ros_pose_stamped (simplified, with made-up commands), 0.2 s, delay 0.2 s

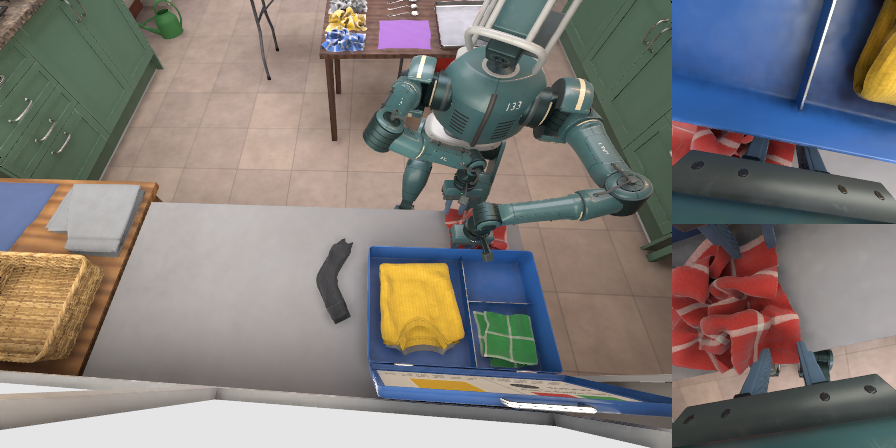R 312 8 804, 20 6 -98, 24 -97 -1, 36. L 443 48 803, 0 -1 -100, 25 -97 1, 32. Base. Camera 916 -178 1725, -42 -18 -89, -30 95 -5
right_pose: {position: {x: 0.3116, y: 0.0081, z: 0.8035}, orientation: {x: -0.987, y: -0.119, z: -0.105, w: 0.016}}
right_gripper: {position: 0.0356}
left_pose: {position: {x: 0.4433, y: 0.0480, z: 0.8033}, orientation: {x: 0.992, y: 0.128, z: -0.002, w: 0.003}}
left_gripper: {position: 0.0318}
base: {forward: 0.0000, left: 0.0000, turn_left: 0.000}

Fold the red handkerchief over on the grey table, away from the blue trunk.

right_pose: {position: {x: 0.3115, y: 0.0080, z: 0.8009}, orientation: {x: -0.987, y: -0.123, z: -0.105, w: 0.017}}
left_pose: {position: {x: 0.4437, y: 0.0477, z: 0.8001}, orientation: {x: 0.992, y: 0.128, z: -0.001, w: 0.004}}
base: {forward: 0.0001, left: -0.0001, turn_left: 0.000}
